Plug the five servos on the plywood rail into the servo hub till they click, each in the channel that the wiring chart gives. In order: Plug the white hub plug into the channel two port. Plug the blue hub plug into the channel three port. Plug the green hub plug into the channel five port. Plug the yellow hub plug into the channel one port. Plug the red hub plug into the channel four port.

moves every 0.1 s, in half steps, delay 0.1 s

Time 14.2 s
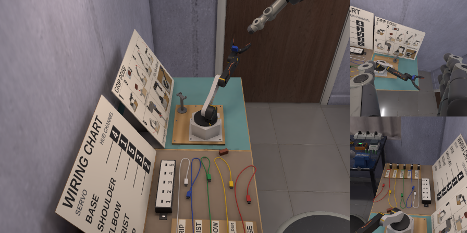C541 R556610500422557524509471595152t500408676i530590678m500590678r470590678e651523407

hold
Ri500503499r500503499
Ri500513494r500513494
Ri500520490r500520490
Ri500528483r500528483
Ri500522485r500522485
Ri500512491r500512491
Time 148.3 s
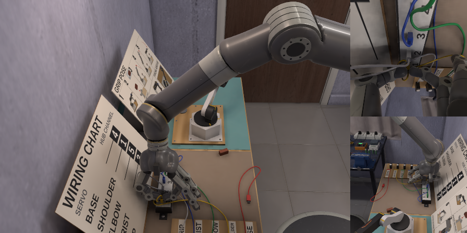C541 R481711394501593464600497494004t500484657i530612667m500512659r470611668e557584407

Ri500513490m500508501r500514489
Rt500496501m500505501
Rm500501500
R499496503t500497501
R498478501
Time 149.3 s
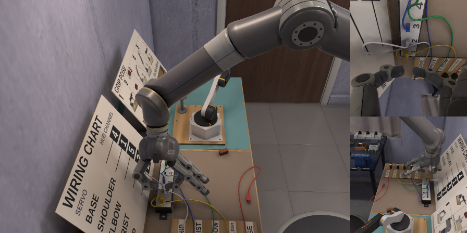C541 R484695394501593464600497494016t500479658i530625657m500518660r470625657e563572406

R588494511497502497500e536440517
R593508511497502497500e532450523
R593514511496502495500
R593514511496504495500
R594512510496504495500
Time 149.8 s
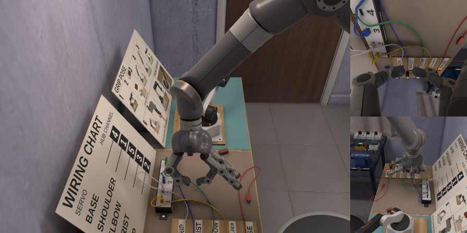C541 R509697397501592461599495491015t500480658i530625657m500518660r470625657e572558411

R594514510496502495500
R593514511496502495500
R592516509496504495500
R587524509496504495500
R581534509496502495500
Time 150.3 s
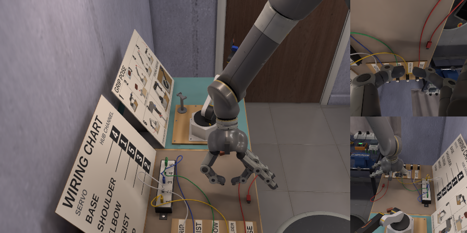C541 R532701399502591458599492488015t500480658i530625657m500518660r470625657e578552416

R563542509497502497500
R546544505497502497500
R532538503
R519526503
R510512502
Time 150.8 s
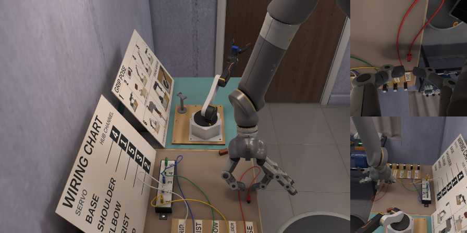C541 R547712400503589455599490487015t500480658i530625657m500518660r470625657e575556424

hold
R500500500
hold
R500502500
R502514499
R502528499
R502532499
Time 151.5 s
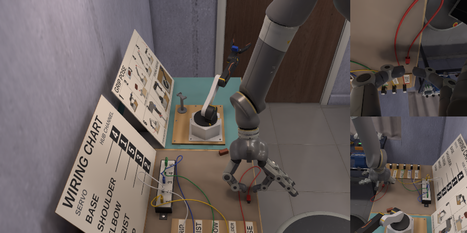C541 R547714400503589455599490487015t500480658i530625657m500518660r470625657e573559425

R501530502
R503524501
R500516500
hold
Rt500502501m500496500
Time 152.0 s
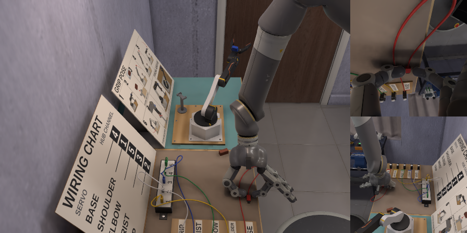C541 R547720400503589455599490487014t500481657i530625657m500518660r470625657e570563427

R503506501t500503501m500495500
Rm500495500
Rt500503501m500495500
Rm500498500
Rt500501500i500499501m500495498r500499501
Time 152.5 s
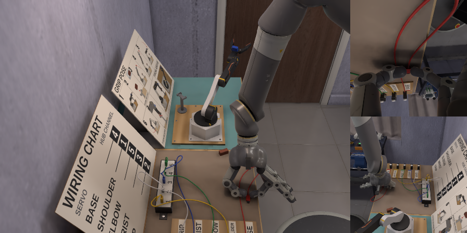C541 R547720401503590455599491487006t500484657i530625657m500513661r470625657e570563427

Rt500501499i500497502m500494497r500496504
R504498500i500497503r500494505
R504490500t500502500i500497502
R502480499500500500500i500495504r500498502
R502474499t500503499m500495498r500497502
R500470500t500504498i500493505m500494497r500494504
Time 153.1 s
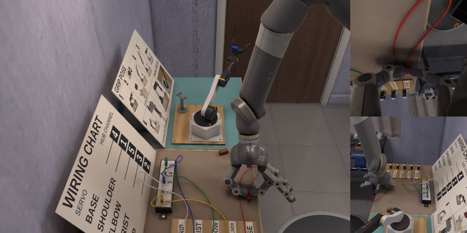C541 R548716400503590456599490487005t500483658i530619662m500511660r470619662e572559426

R500470500t500505498i500492506m500493497r500495504
R500480500i500492506m500492496r500492505
Rt500506497i500492505m500491495r500492505
Ri500493504m500490495r500493505
Rt500507496i500494504m500489494r500492505
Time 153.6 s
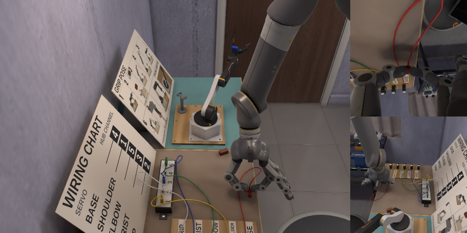C541 R548712400503590456599490487005t500483658i530607670m500511660r470608669e575556424

R498498501500498500500i500492504r500492505
R487490510509490505500t500508496i500493504m500488493r500494503
R474482520517484512500r500495502
R471478522521480517500t500509495i500495502m500487492r500496502
R472478521523478518500m500485492r500496502
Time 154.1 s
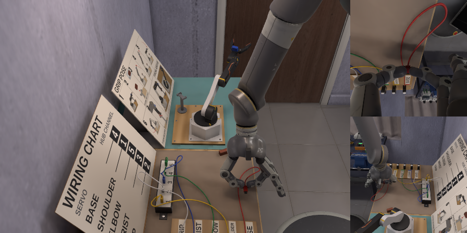C541 R543709404500594465600499497004t500484658i530598675m500511660r470599674e578552419

R471482519525478517500t500510495i500499500m500485491r500498501
R472484517525478517500t500510494i500502499m500484490r500501500
R472486517523478518500t500511494i500504498m500483490r500503498
R472486517523478518500i500504498m500483489r500504498
R473490512525478517500t500512493i500504498m500482489r500503498
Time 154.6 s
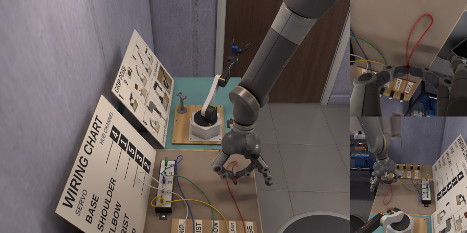C541 R535705410489598486597514520004t500484658i530599674m500511660r470599674e583547411

R474492510525480517500m500481488
R473494508523480518500m500481487
R471496509524478520500t500513492m500480487
R471498509524478520500i500499501m500479486r500499500
R472498506522480519500
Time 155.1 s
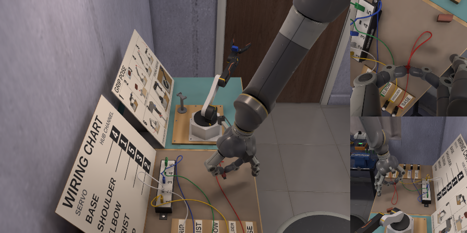C541 R527703413473596504587522544004t500484658i530601673m500511660r470601673e584546404

R472498506522480519500t500514491i500498501m500478485r500498501
R473498508524480520500
R472500506522478521500t500515490i500497501m500477484r500498502e490512483
R471500504522478521500e487514486
R472498506522478521500t500516490i500497501m500476483r500497502e484516490
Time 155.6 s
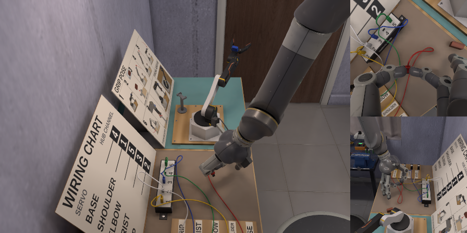C541 R518703415454587516571525565004t500484658i530598675m500511660r470599675e582549401

R473498508522478521500
R472498506521478521500
R472498506521478521500i500499501m500475483
R470498507520478520500
R470500507520478520500
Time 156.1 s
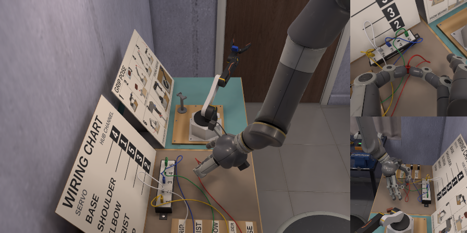C541 R510702417435573520551521584004t500484659i530596676m500511661r470597676e576554399

R468498508521478521500
R468498508521478521500
R467498509520478520500
R465500509522476519500e470542492
R460500509522476519500e469550494
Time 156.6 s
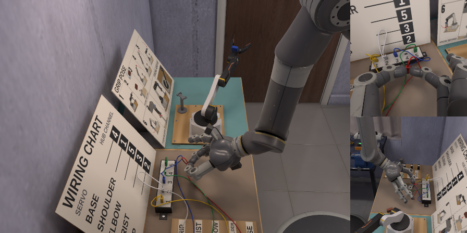C541 R500701419419556517527510596004t500484659i530595676m500511661r470597676e568564397

R459504507520478520500e467550500
R458512510517480519500e465556505
R458522510513484514500e468558506
R468528506508490507500
R479526503t500515490i500499501m500477484r500498500
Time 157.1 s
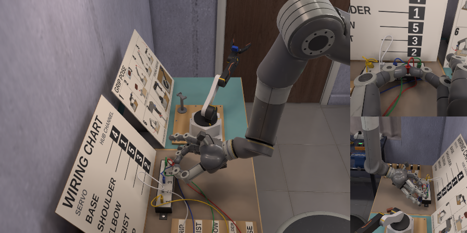C541 R489705421410543510510498599004t500484659i530595676m500511661r470597676e560578398

R492514501t500513491i500498501m500479486
Rt500510493i500496502m500485490r500496501
R501500502t500508495i500497501m500488493
Ri500499500r500499501
Ri500501499
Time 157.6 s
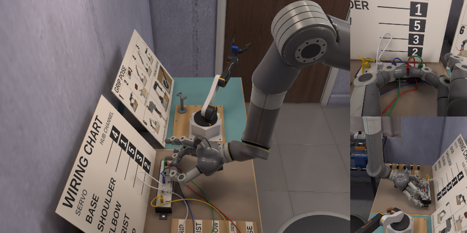C541 R488707421410542510510499599004t500484659i530592678m500511661r470593677e559580398

R500500500
R500500500501500502500i500502499r500501499
R496502500501500506500
R493506499500500509500
R491506500500500509500
R489502500501500508500
